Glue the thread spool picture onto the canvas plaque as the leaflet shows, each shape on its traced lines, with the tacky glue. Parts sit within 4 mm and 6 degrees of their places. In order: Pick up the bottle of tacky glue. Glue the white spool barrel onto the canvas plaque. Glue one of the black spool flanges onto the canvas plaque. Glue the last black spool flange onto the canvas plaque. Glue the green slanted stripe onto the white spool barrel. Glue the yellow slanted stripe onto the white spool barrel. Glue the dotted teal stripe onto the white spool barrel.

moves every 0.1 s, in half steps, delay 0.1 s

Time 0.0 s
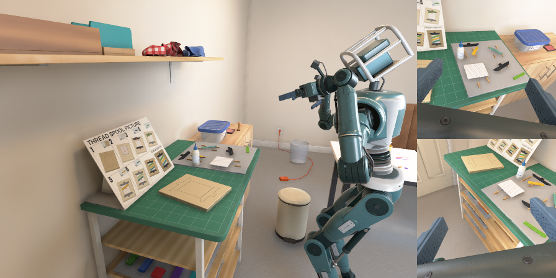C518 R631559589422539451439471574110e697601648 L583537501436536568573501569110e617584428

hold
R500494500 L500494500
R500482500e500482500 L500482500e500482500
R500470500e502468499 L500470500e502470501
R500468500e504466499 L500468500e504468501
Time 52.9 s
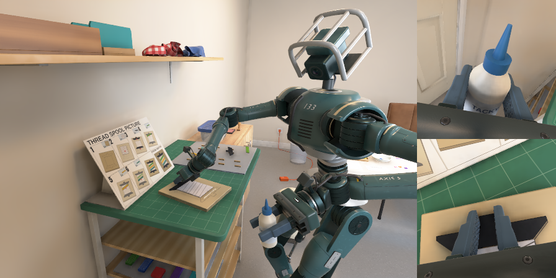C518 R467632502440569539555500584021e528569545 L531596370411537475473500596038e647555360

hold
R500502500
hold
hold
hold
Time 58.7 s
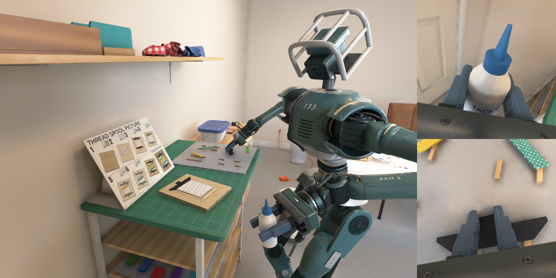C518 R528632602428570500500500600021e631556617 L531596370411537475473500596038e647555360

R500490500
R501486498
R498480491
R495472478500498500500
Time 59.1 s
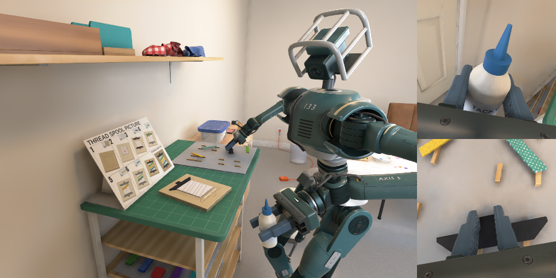C518 R528629602428570500500500600021e632555617 L531596370411537475473500596038e647555360

R489464456500492500500
R486460436500484500500
R482464425500474500500
R483472421500466500500
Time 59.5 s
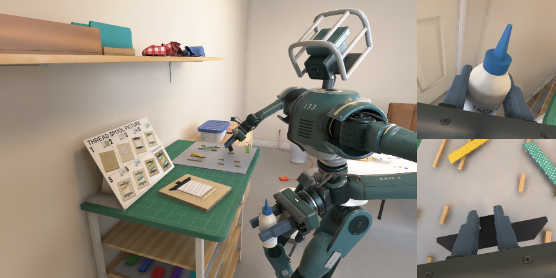C518 R526621592429570495492499600021e630553618 L531596370411537475473500596038e647555360

R485478422498462501500
R486482426498462501500
R487486430500462500500
R487488430500462500500
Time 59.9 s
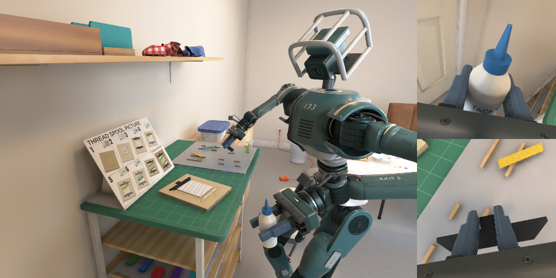C518 R523617576433570475465500594021e622548620 L531596370411537475473500596038e647555360

R489490433498462499500
R489492437498462499500
R491494440500462500500
R491494438500462500500
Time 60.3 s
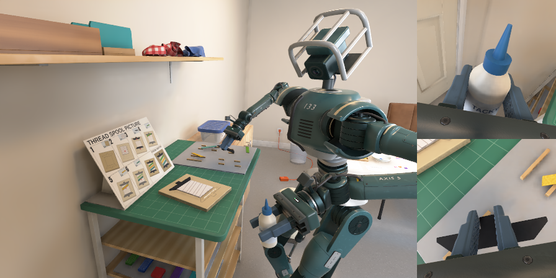C518 R521615562442570458441500581021e612546621 L531596370411537475473500596038e647555360

R493494440500460500500
R494496443500460500500
R494496443498462501500
R494498445498462501500
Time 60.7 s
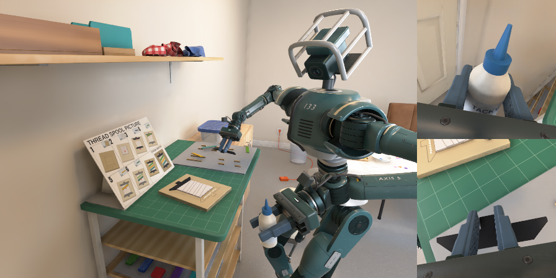C518 R519614549457570443420500560021e602550622 L531596370411537475473500596038e647555360

R494498445500462500500
R494498445500462500500
R495498447500462500500
R495500449500462500500
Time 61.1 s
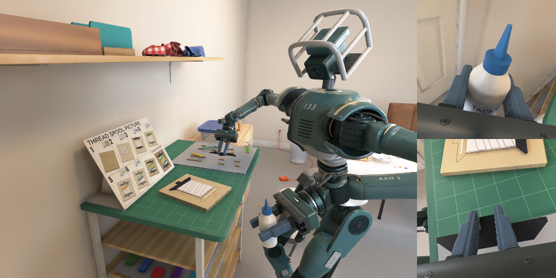C518 R518614537474569433407500536021e590556621 L531596370411538475473500596038e647555360

R495500449500462500500
R495502447500462500500
R495502447500462500500
R495500449500464500500e434516468
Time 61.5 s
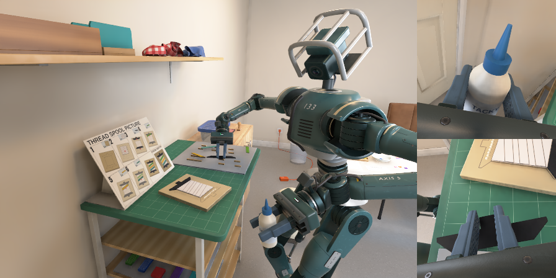C518 R517614526494570428400500508021e576562617 L531596370411538475473500596038e647555360

R495502449500464500500
R497504450500462500500
R495504449500462500500
R493502449499462502500
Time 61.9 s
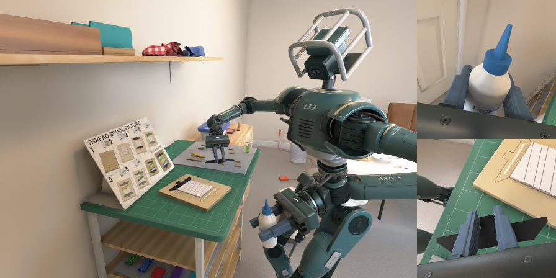C518 R516614515514569429402500481021e562566609 L531596370411538475473500596038e647555360

R493504447500462500500
R496506445500462500500
R494508445500464500500
R492508444500464500500
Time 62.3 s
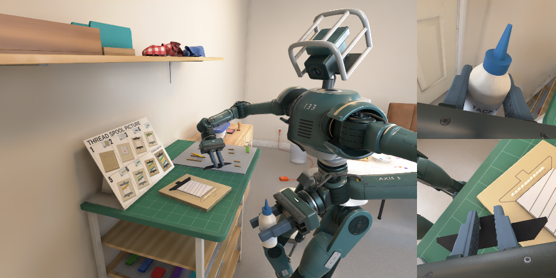C518 R515615504533569436411500454021e548570596 L531596370411538475473500596038e647555360

R492510442500462500500
R491512440502462501500
R489514437501464502500
R488518435499464502500
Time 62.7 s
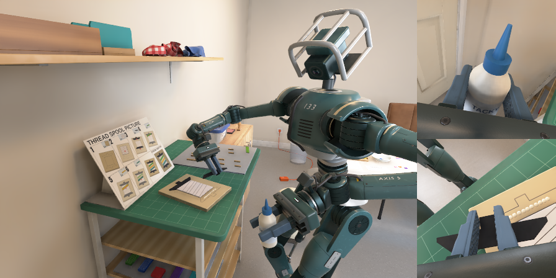C518 R513618491550570448427500431021e537573578 L531596370411538475473500596038e647555360

R489522433500466500500
R488526435500472500500
R488526449
R493524465499496502500
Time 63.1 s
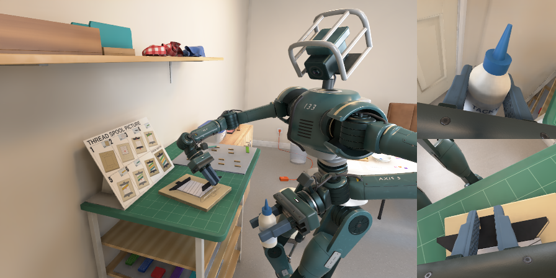C518 R510623477560569460445500417021e530575554 L531596370411538475473500596038e647555360

R496514482
hold
hold
hold
R499512502
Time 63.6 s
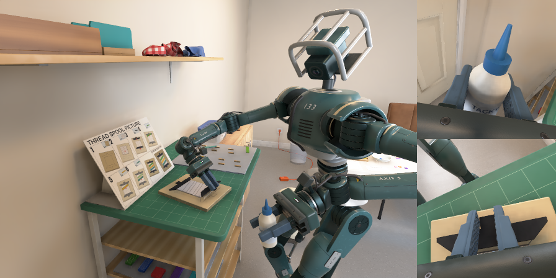C518 R510625474560570461445500416021e529576548 L531596370411537475473500596038e647555360

R499524504
R499526504
R499520502
R500516500
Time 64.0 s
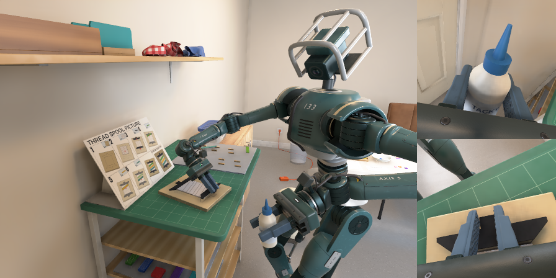C518 R509629475560570460445500416021e530578547 L531596370411537475473500596038e647555360

R498512499502500501500
R498510501
R499508502
hold
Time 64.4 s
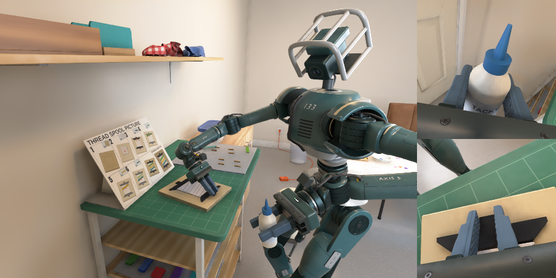C518 R509632475560570461445500416021e530579546 L531596370411537475473500596038e647555360

R500504500500500500510
hold
hold
hold
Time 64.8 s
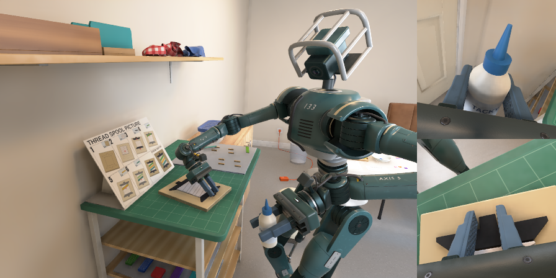C518 R509632475560570461445500416031e530579546 L531596370411537475473500596038e647555360

hold
hold
R500498500 L490502514500504500500
R500494500 L481504534501508498500
R500490500 L467506555499512496500
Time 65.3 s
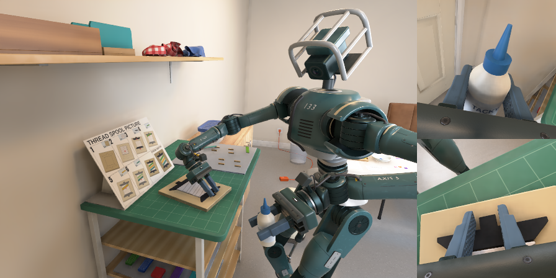C518 R509632475560570461445500416031e530579546 L529597372410538477475500597038e646555359

R501486502 L456506575500518494500
R504478509 L448508590502526492500
R506470518500502500500 L446510597503530490500
R513460537501506498500e500478562 L444510603501534490500
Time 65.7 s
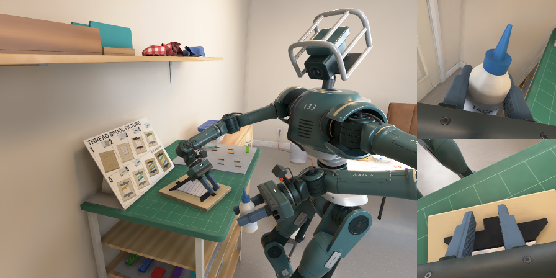C518 R510628476560570461445500416031e530578548 L519598388410542491490500599038e632555355

R521452555499510498500 L444510603498534491500
R528452574499516498500 L444510603498534491500
R534458585499522498500 L445512601499532489500
R536466592499528498500 L445512601500530492500e390492517
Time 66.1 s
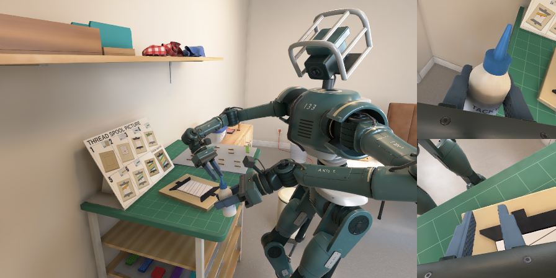C518 R514619489556570455437500422031e532573566 L507601410414549512514501599038e610556353

R535472594499530498500 L445510599500526494500
R535478596499532498500 L444510597497518495500
R535482596499534498500 L444514597499510498500
R535486596497534497500 L444516595
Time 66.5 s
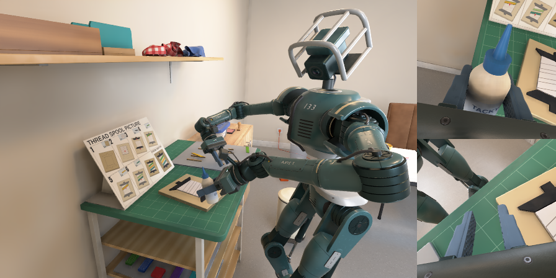C518 R522613509545569443421500439031e545570593 L494603431419553526531500595038e586555359

R535488596497534497500 L445516591
R535490596499536498500 L447518583
R534492598499536498500 L452518574
R534494598498536499500 L464520557
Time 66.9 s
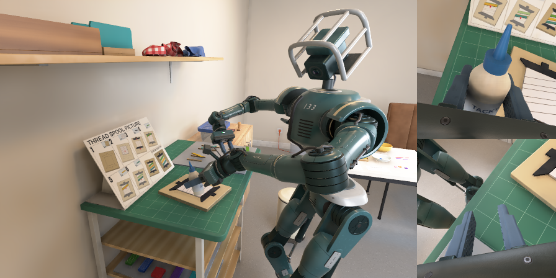C518 R529610529529567432408500462031e568565612 L482607450419553527531500595038e565559372

R534496598496536499500 L478516538
R534496598496534499500 L490510516
R536496600498532499500 L497502503
R536498600498530499500e602452504
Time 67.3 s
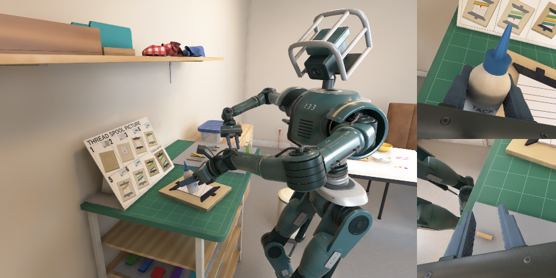C518 R537610550510565425401500487031e593554622 L478610457419553526531500595038e557562380

R534498598498528499500
R532498591498524499500
R530500582501520498500
R521498563500514500500
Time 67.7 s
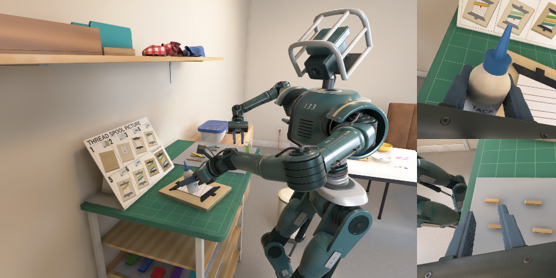C518 R544609571495564424400500507031e613545621 L478610457419553526531500595038e557562380

R516498543500508500500
R507498520
hold
R500500500
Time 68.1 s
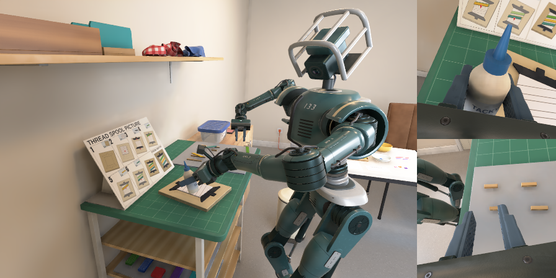C518 R546609578491564424401500512031e620542620 L478610457419553526531500595038e558562380

hold
L500500500505496497500
L500500500537476487500
L500500500568456476500
L500500500584444472500e516552496
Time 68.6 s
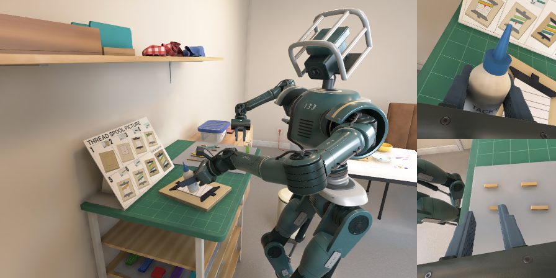C518 R546609578491564424401500512031e619542620 L478610457419553526519481596038e558564380

L500498500586442471500
L499498502586442471500
L500500500589444469500
L500498500589444469500
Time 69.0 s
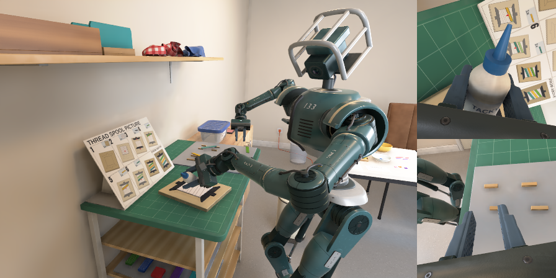C518 R546609578491565424401500512031e619542620 L478610457419553526474428564038e561575380

L500498500586442471500
L499498502586442471500
L499498502588442471500
L498498499589442469500e517552521
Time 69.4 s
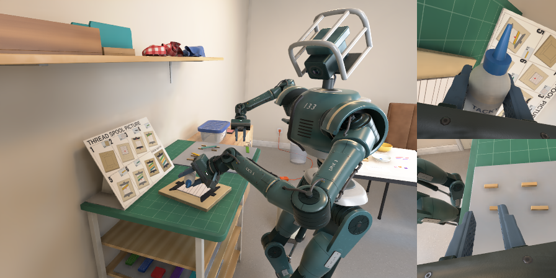C518 R546609578491565424401500512031e619542620 L478610457419553527444418493038e565587382

L499500502582446472500
L500502506555464481500
L502504515529482491500
L500506525520488495500
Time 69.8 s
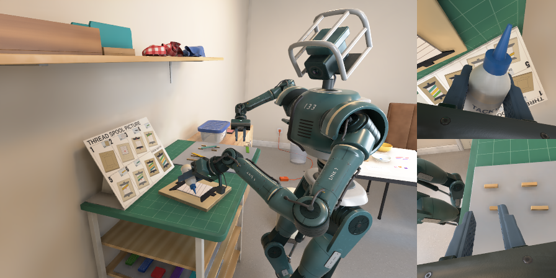C518 R546609578491565424401500512031e619542620 L478610458419553526444445439038e569598387

L500510531522486495500
L500510533527484493500
L502512532529482491500
L502512532529482491500
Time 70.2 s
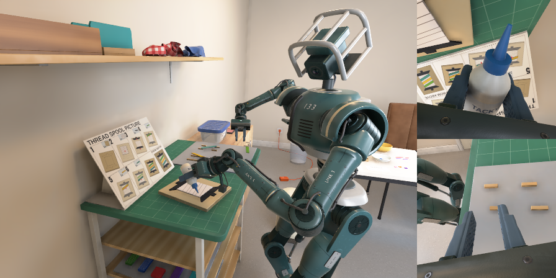C518 R546609578491565424401500512031e619542620 L478613465419552527449460424038e569603394

L500514531531482492500
L501514529531480492500
L501516529529480491500
L501520527527482493500
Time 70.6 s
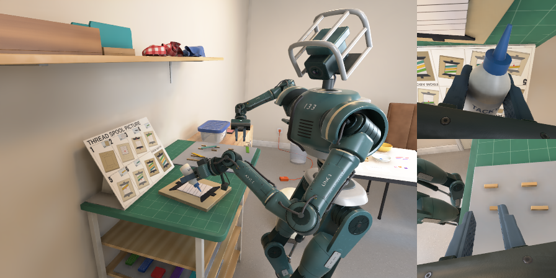C518 R546609578491565424401500512031e619542620 L478616471418551527459481411038e571610402

L500522523524486494500
L500520516519488497500
L501518511513492497500
L501510504507496498500
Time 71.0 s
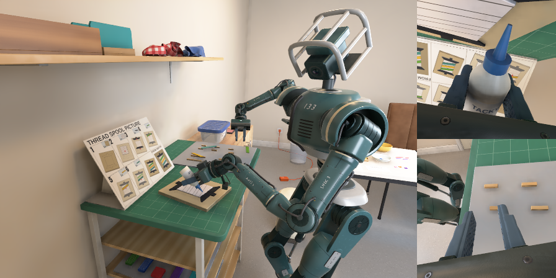C518 R546609578491565424401500512031e619542620 L478621475417550527468498405038e574616410

hold
L500500500
hold
L498500501
L488506507e491494504
L476514514e484494512
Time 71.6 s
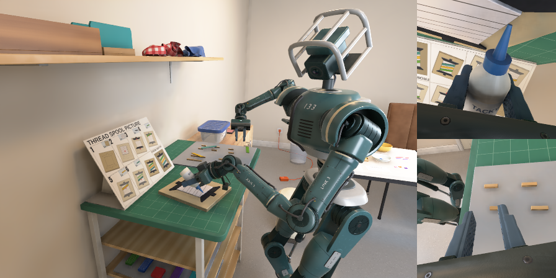C518 R546609578491565424401500512031e619542620 L478622476418550527469500405038e574617411

L471520517e484494521
L471520517e486496521
L483516510
L495514503
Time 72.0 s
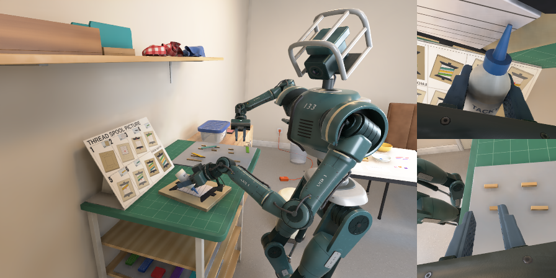C518 R546609578491565424401500512031e619542620 L472625479417550527469500405038e571615415

hold
hold
hold
L508504519501500504500
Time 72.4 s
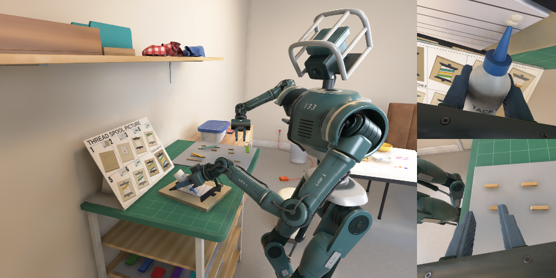C518 R546609578491565424401500512031e619542620 L471626480418550527469500405038e570615416

L511498536503498505500
L515498547503498505500
L515498545
L516500543
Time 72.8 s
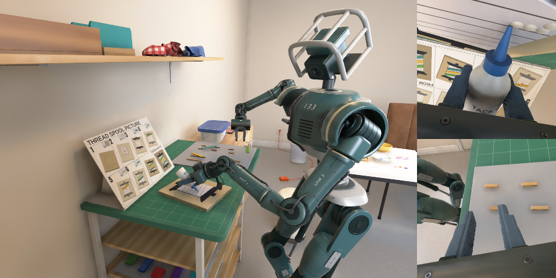C518 R546609578491565424401500512031e619542620 L473625486416548527469500405038e571617420

L514500543
L514500543
L512498540
L503490530
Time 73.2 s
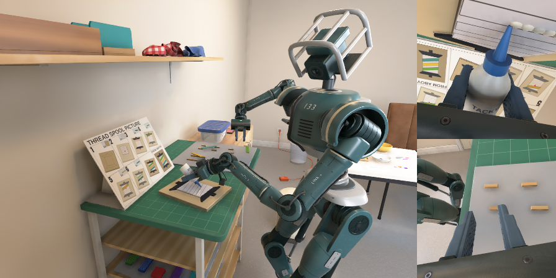C518 R546609578491565424401500512031e619542620 L476625495416547527469500405038e572618427

L489484518
L470488519
L460500525
L472508520
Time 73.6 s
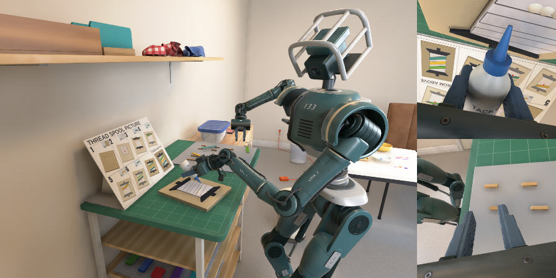C518 R546609578491565424401500512031e619542620 L474624500416547527470500405038e569616433

L489510503
L495508480e497498481
L491504464
L486500459
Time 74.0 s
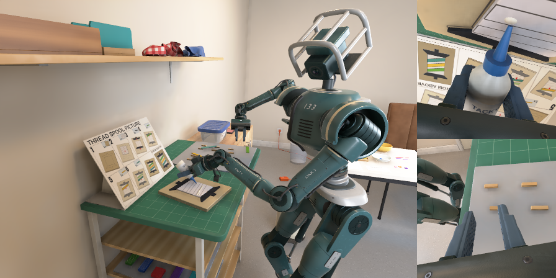C518 R546609578491565424401500512031e620542620 L470625501416547527470500405038e567614434

L486500457
L486500457
L486500457
L484502457
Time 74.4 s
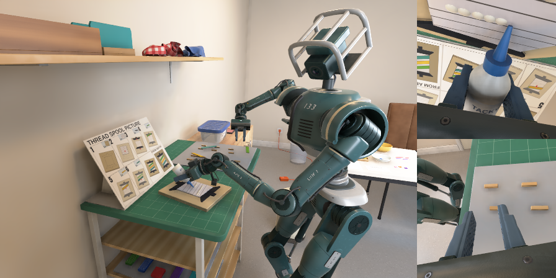C518 R546609578491564424401500512031e619542620 L467625492416547527469500405038e567614427

L485500461
L485492478
L482484499
L472488520
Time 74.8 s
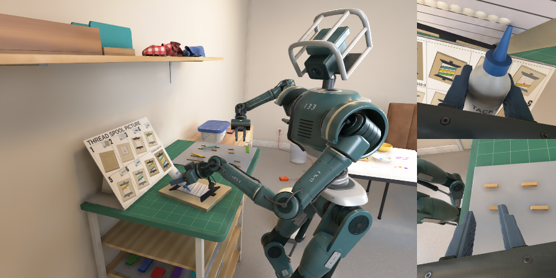C518 R546609578491565424401500512031e619542620 L464625484416547527470500405038e566613422

L462500527
L472510520
L491512510
L506508516
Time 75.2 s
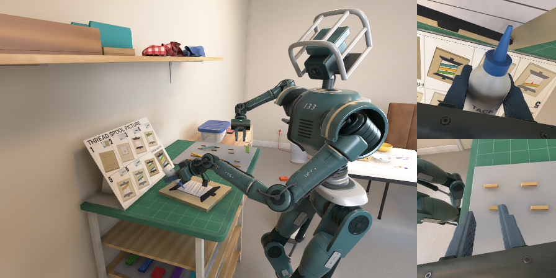C518 R546609578491565424401500512031e619542620 L457624489416547527470500405038e562609428

L512502534
L516502543
L516500543
L514500543
